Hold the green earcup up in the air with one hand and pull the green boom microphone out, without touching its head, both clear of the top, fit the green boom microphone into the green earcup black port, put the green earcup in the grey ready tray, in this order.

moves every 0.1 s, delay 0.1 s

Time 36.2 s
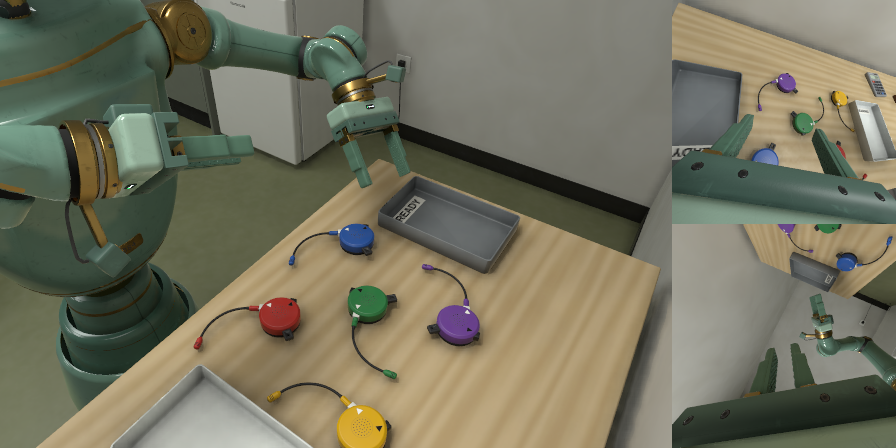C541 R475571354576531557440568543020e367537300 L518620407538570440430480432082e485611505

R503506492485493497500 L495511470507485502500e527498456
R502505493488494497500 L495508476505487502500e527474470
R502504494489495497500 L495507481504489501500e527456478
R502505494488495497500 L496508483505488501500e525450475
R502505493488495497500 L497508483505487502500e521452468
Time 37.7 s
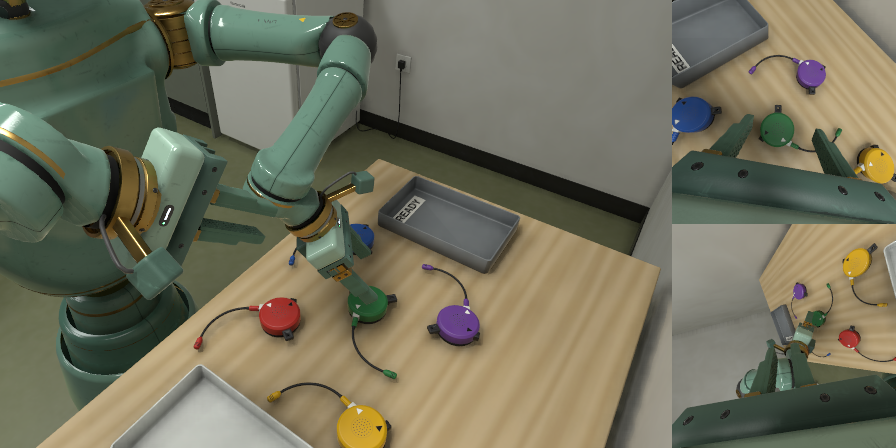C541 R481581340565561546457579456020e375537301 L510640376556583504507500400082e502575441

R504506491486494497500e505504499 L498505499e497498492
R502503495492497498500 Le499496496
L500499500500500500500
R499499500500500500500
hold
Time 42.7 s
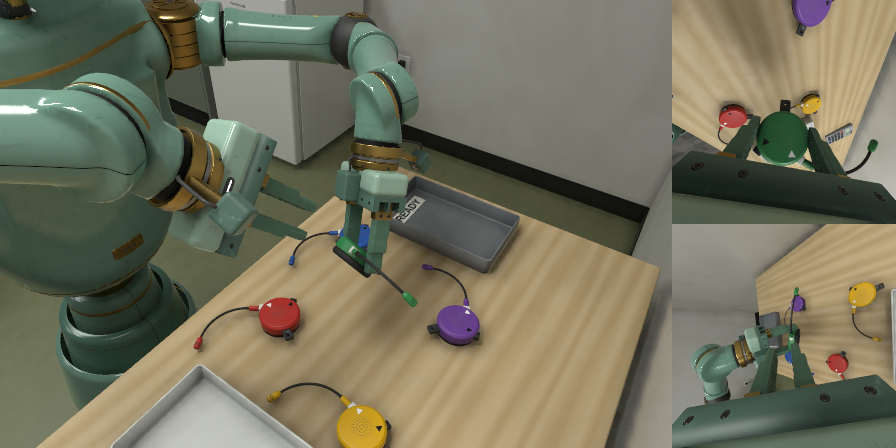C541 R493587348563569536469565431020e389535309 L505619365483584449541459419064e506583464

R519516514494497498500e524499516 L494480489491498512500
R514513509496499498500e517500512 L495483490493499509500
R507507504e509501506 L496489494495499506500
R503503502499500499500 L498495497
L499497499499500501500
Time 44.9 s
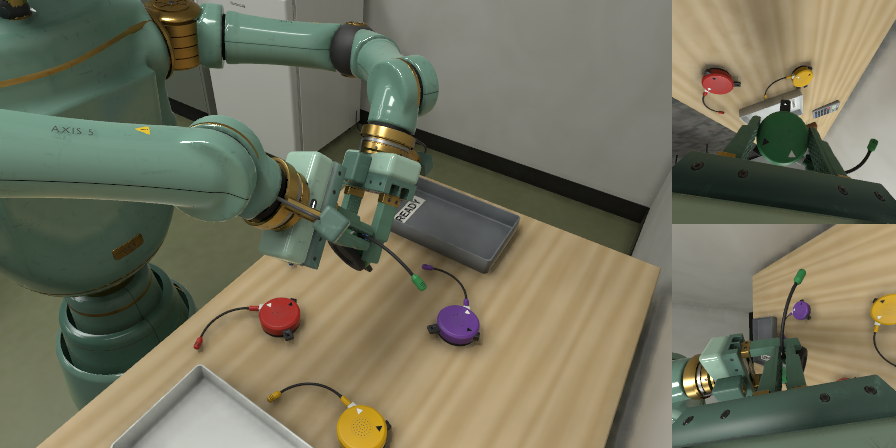C541 R507600355564569534473561426007e405542316 L503612361472575439549457424064e506586464

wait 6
R500498497
R501495495
R502493493
R503491491
R504489489
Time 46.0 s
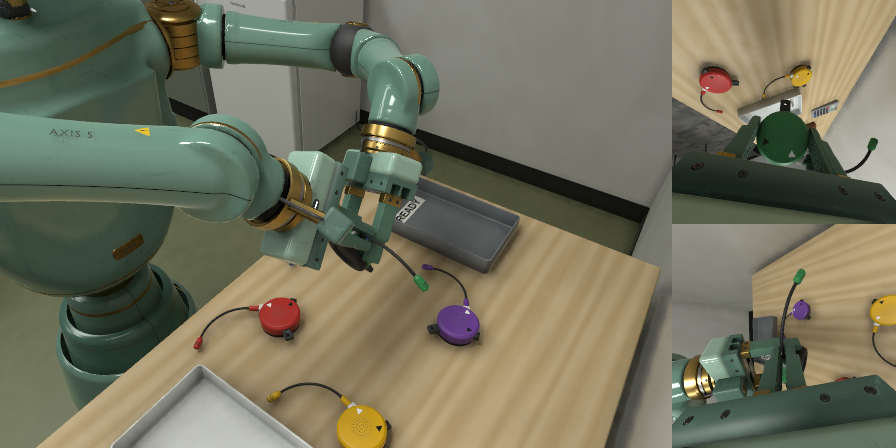C541 R507599354562570535473561426007e405543315 L503611360472574439550457425064e506586463

R504488489
hold
hold
R500499500
hold
R500498501 L499500500500499501500
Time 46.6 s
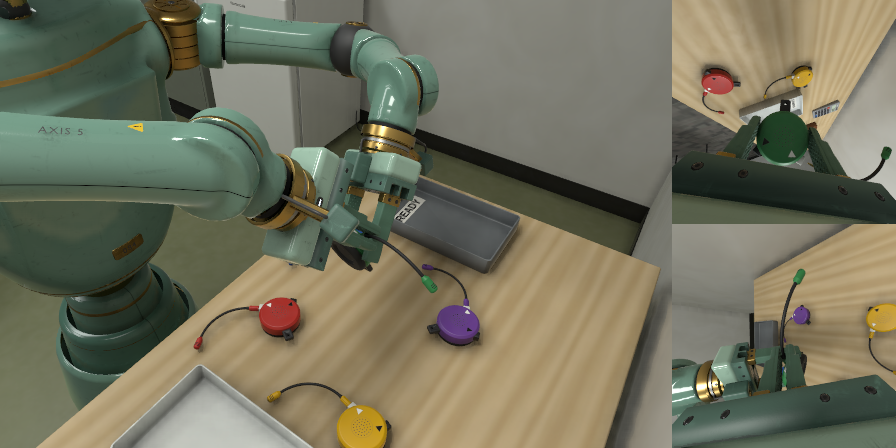C541 R509596351563569534473561425007e405543315 L503612361472574439549457424064e506586464

R501496503497499498500 L500500502504495505500
R501494505493498497500 L500499504507491510500
R501493505491497496500 L500499505508490513500
R501494506492496496500 L501500505508490513500
R501494507492496495500 L501500504509489513500
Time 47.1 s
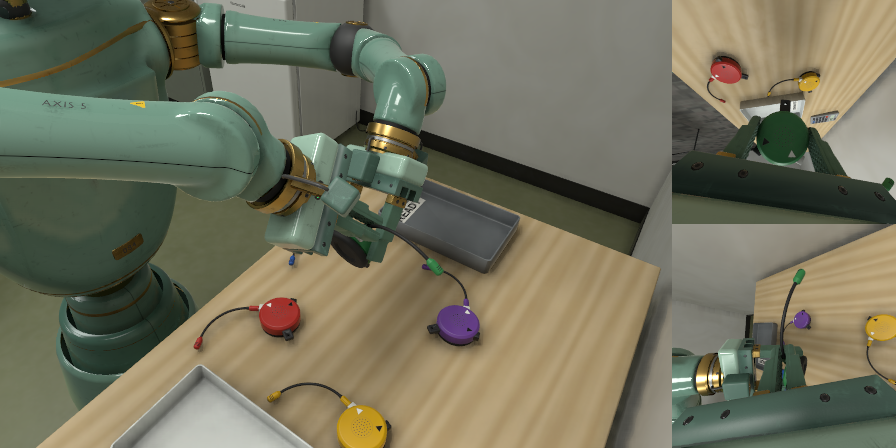C541 R509594353566569529480553418007e405539318 L503612362467576443566476429064e506585463

R501495507493496495500 L500500504509489513500
R500495507494496494500 L500499504509489513500
R499496508494496494500 L500499504509489513500
R499496507494496493500 L500499504508490512500
R498498507495496493500 L500499504508490512500
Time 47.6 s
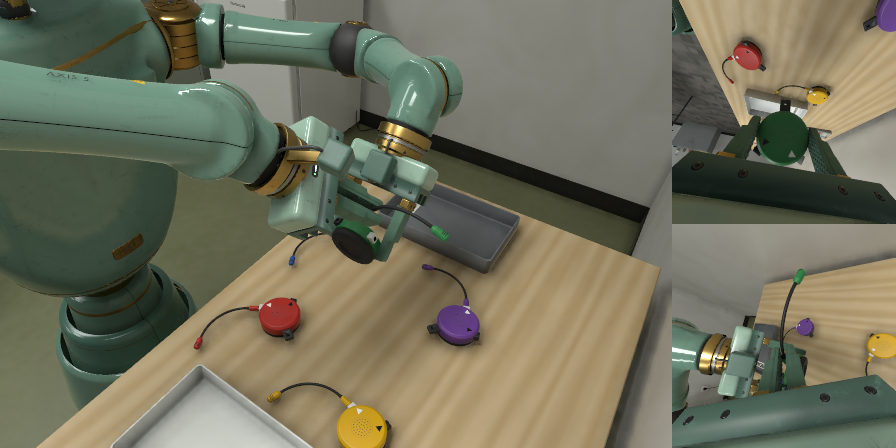C541 R510592357572565526492544411007e404534322 L504612365460576449582506444064e506585461

R497498507495496493500e497489508 L501499504508489513500
R497499507496496493500e498488510 L500499504508489513500
R497499507496495492500 L500499504509489513500
R497501507497495492500 L501499504509489513500
R497502506498496492500 L500498503508490513500
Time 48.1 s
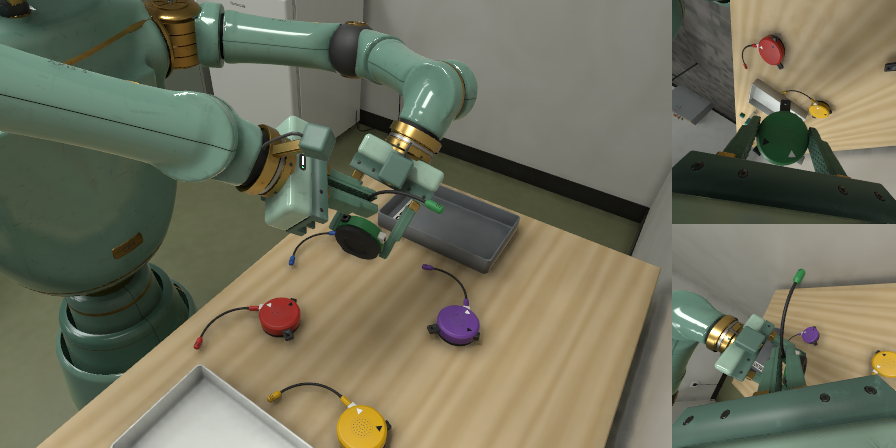C541 R508592361578556528506537407007e403529327 L504612367451573452587535465064e505585460

R497502506498496491500 L500499503508490513500
R497502506498497492500 L500499504508490512500
R497501504499498493500 L500498503507491510500
R498500501500498495500e502499506 L500499502505494507500
R499500500500499497500e500502497 L500499501502497504500
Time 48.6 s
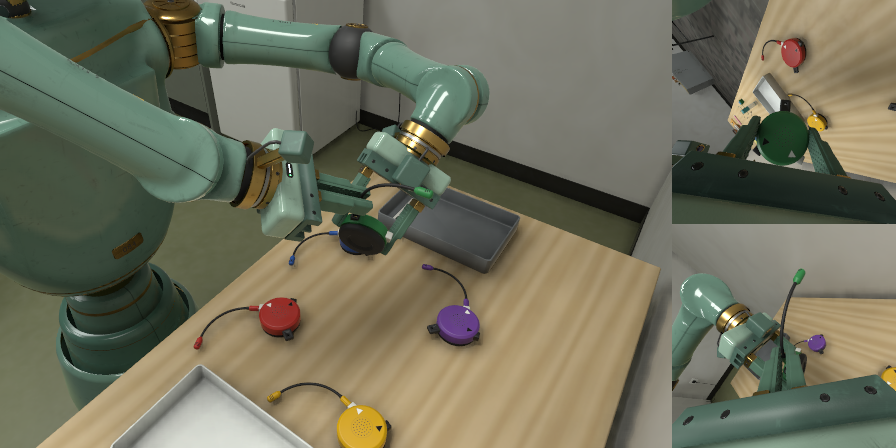C541 R507592363583546531516534407007e404523338 L505611368445568452582556486064e505585459

R499500500e499502495 L499499500501499501500
Re500502496
hold
hold
hold
R499500503499500499500
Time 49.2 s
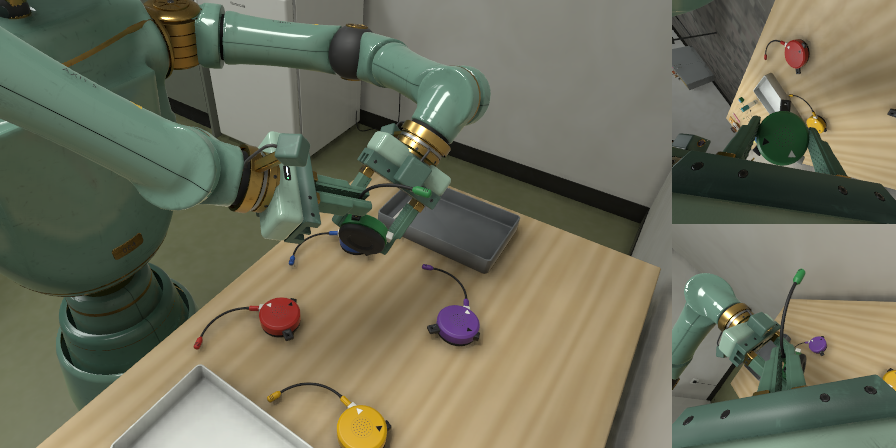C541 R507593363584545531517534407007e404524336 L505611368445568452581557487064e505585459

R498501505e502499505
R499502504e501501500
Re501502497
R499502501 L500500500
R499503502
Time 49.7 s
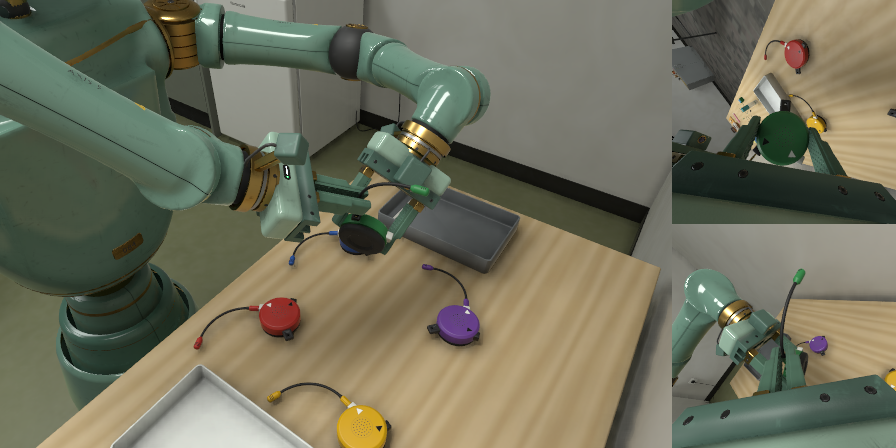C541 R507594364584544531517533407007e405524337 L505611368445568452581557487064e505585459

R499506503
R500507503
R499509504
R499510505
R499510505
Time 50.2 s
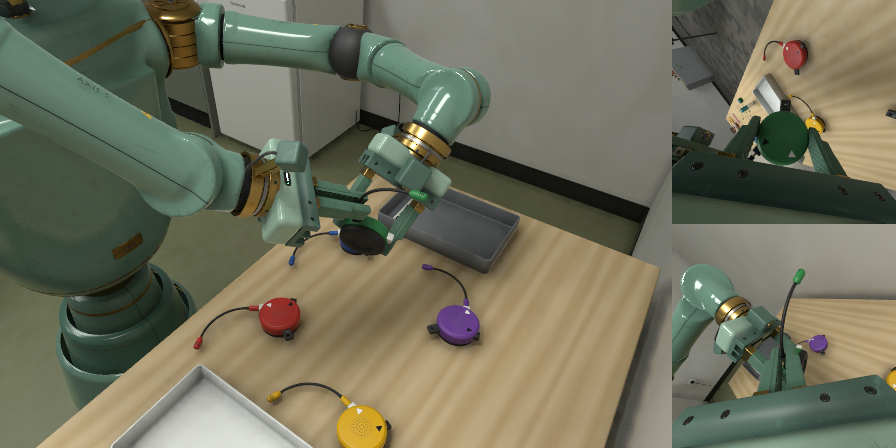C541 R507597365584544531517532407007e407524339 L505612368445569453581557487064e505586460

R499511506e506506501
R499511506e505506500
R499509505e505505500
R499503503e501502498
R499498501
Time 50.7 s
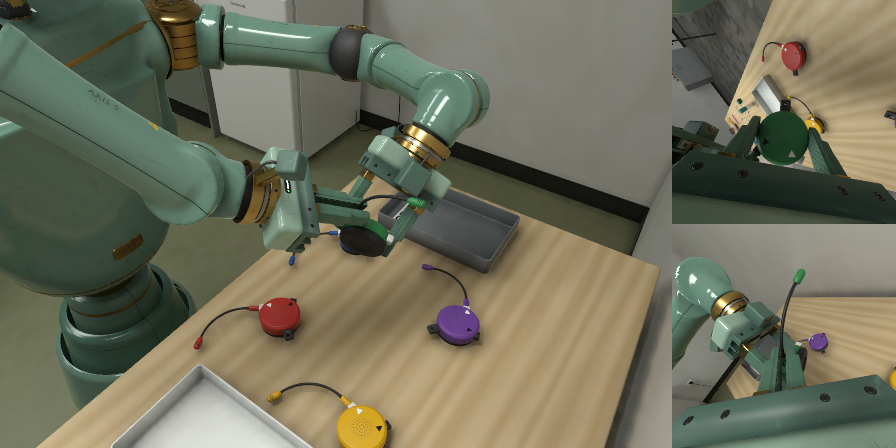C541 R507599366585543530517532407007e408525339 L505613369445569453582556487064e505586460

R499496500
R500494499
hold
hold
hold
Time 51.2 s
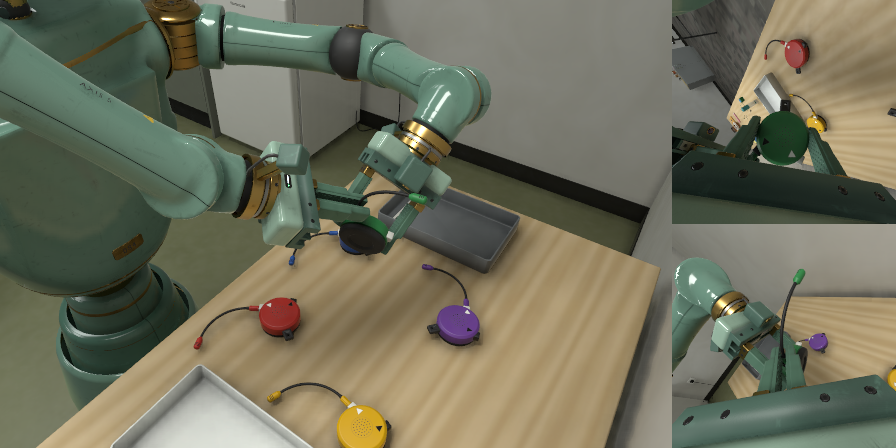C541 R507597366584545531517533407007e407525338 L505611368445568452581557487064e505586459

R499498500500500499510
R499498500500500499509
hold
hold
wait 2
R490495497
